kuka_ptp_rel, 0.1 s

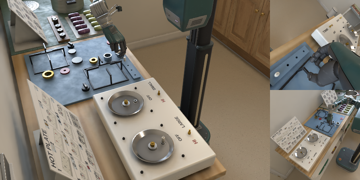R joints 76 45 -78 116 105 -67 -39, 394 -4 986, -1 -1 -100, -27 96 0, 25, tips 15 27 125, 24 67 126, 6 67 125, -10 40 66, -22 40 59. Torso joints 708. Base. Camera 838 1125 1767, -32 -69 -65, -90 44 -2

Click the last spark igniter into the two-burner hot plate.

PTP_REL {A1 -1.37, A2 2.22, A3 -0.08, A4 1.84, A5 0.13, A6 0.01, A7 -2.26}
GRIP(24.5)
